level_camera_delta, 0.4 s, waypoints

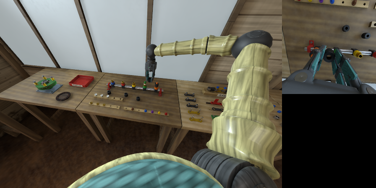R 77 484 707, 0 100 -1, -92 0 39, 30. Head -22 43. Camera 666, 0 69 73, 100 0 0

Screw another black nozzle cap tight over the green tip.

R466510537501466501492
